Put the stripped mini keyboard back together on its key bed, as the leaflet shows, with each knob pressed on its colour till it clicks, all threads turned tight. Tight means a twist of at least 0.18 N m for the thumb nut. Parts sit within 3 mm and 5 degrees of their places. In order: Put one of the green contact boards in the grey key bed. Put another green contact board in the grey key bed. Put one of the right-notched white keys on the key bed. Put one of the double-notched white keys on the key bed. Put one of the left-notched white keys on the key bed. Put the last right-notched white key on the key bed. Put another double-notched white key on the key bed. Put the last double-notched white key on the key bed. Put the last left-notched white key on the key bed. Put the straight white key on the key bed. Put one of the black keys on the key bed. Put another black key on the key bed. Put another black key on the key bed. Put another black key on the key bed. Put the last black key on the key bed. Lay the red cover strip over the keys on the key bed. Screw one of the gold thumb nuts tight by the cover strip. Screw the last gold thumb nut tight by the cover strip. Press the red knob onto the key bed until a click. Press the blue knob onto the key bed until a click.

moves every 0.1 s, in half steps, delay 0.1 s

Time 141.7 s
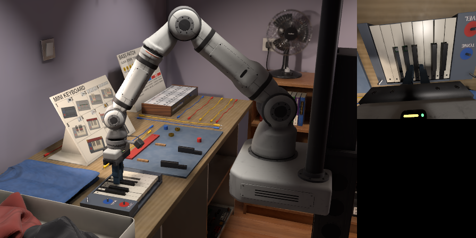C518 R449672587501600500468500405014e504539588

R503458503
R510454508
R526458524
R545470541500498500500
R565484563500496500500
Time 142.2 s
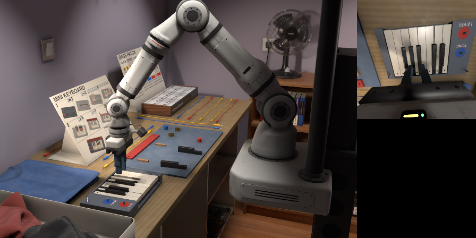C518 R454663591501600500468500405020e512531591

R581496579
R590500588500496500500
R594500590
R594500590503496499500
R594502590503496499500
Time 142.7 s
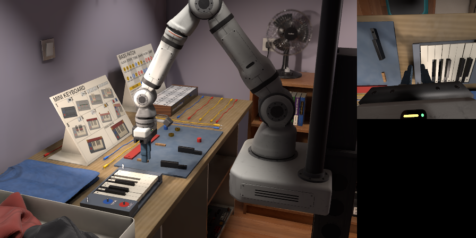C518 R476662612500600499471500404020e523523602

R592508589
R588518583500496500500
R569532568
R551542549
R528540529503498499500
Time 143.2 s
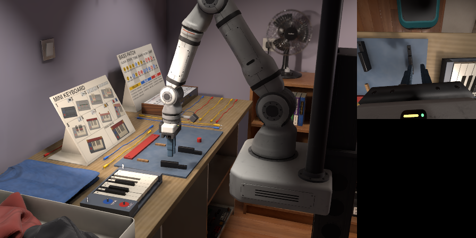C518 R496668631500600499474499403020e528523615

R513530513
R503516503
hold
hold
hold
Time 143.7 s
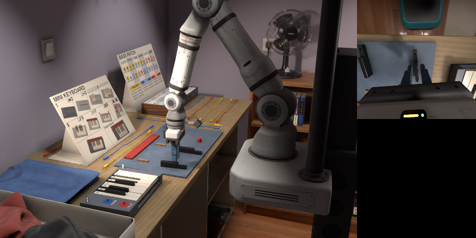C518 R497672632500600500475500403020e525525618

hold
R499506502
R501512504
R501518504500502500500
R499522502
R500520500
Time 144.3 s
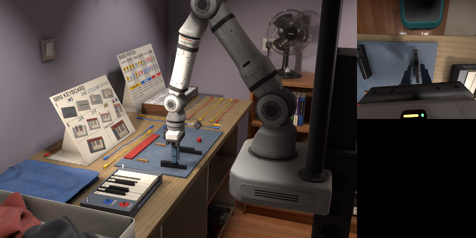C518 R497675633500600500474500403020e522528619

R501516498
R500508500
hold
hold
R500500500500500500480
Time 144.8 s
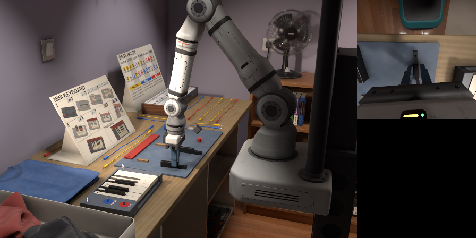C518 R497678633500600500474500403020e521529620

hold
hold
hold
hold
hold
R503486499
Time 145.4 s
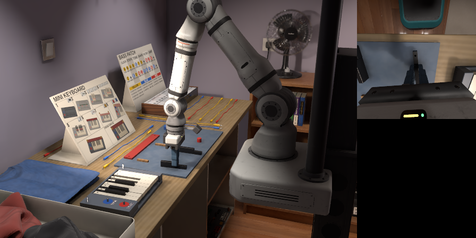C518 R497678633500600500474500403010e521529620

R503470499
R501452498500498500500
R496442499500494500500
R490442492500482500500
R484450486500470500500
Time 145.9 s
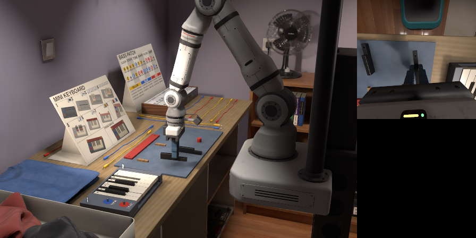C518 R496665632500600500482500402010e529522615

R476468479500454500500
R467486472500440500500
R464498469500432500500
R462500468500430500500
R463500466500428500500
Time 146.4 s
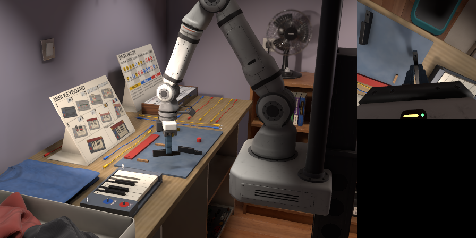C518 R488662624500600500536500407010e529521609

R463500466500428500500
R463500466500428500500
R462500468500428500500
R462498468500428500500
R463498466500430500500
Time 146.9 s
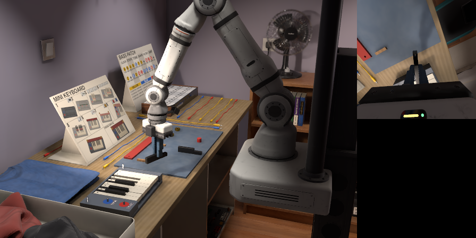C518 R479662617500600500582500442010e524523604

R463500466500430500500
R463500466500428500500
R462500468500428500500
R462498468500428500500
R463500466498428499500
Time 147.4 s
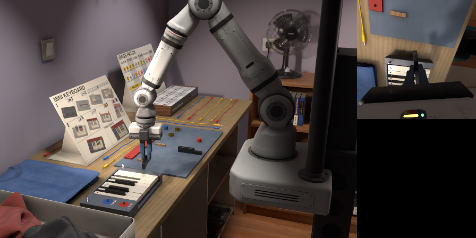C518 R469662609501600501600499502010e519525600

R463500466498428499500
R462500468499430502500
R463498466499430502500
R463498466500428500500
R463500466500428500500
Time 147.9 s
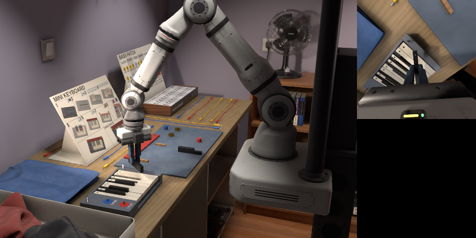C518 R460662600501600500579500561010e515528595

R462500468500430500500
R466500469500434500500
R471502475500444500500
R477506480499456502500
R487516487497474501500
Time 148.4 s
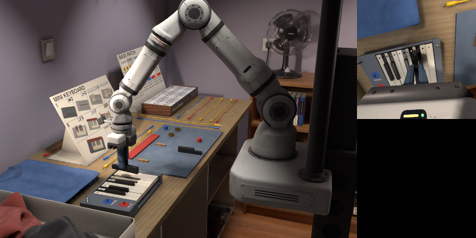C518 R451663593500600500535500594010e511532591

R494526494498488499500
R498530499500496500500
R500524500
R500512500
R500504500500500500500
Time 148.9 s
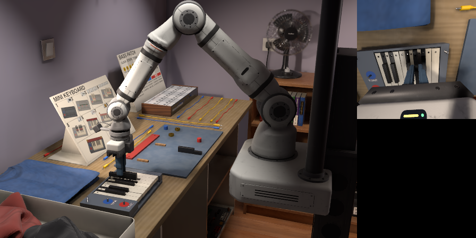C518 R451669592500600500532500595010e507535591

hold
hold
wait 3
R500504500
R500506500
R500508500
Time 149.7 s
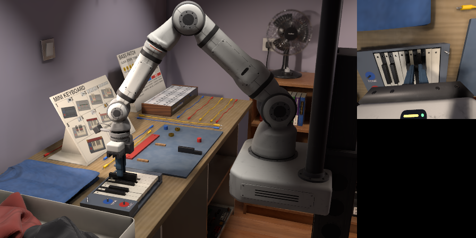C518 R451670592501600500532500595010e506536591

R500508500
R502510501
R500510500
R500510500
R500510500
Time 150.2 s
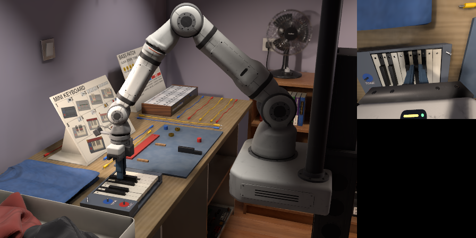C518 R451672592500600500532500595010e505537591

R500514500
R500514500
hold
hold
hold
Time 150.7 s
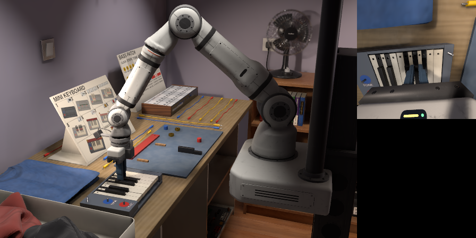C518 R451674592501600500532500595010e504538591

R500500500500500500510
R500500500500500500504
hold
hold
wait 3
R500486500
